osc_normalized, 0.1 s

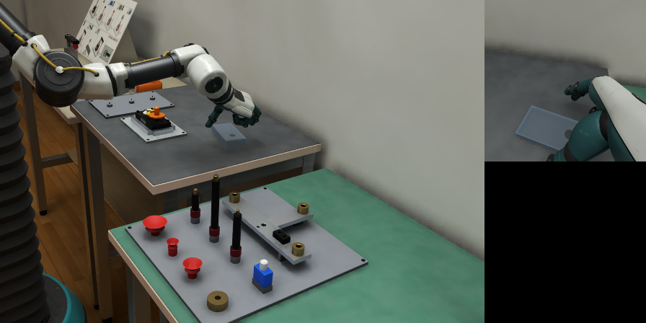R 550 -480 52, 17 46 -87, 94 -34 0, 96, tips 15 -13 123, 24 106 124, 7 106 125, -10 40 66, -22 39 60. Base. Camera -303 -1439 567, 61 65 -44, 74 -67 5

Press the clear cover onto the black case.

[0.014, 0.028, -0.057, 0.000, 0.000, 0.000, -0.97, -0.001, 0.067, 0.008, 0.000, -0.031, 0.006, -0.001, -0.039, 0.000, 0.000, 0.000, 0.000, 0.000, 0.000, 0.000, 0.000, 0.000, 0.000]
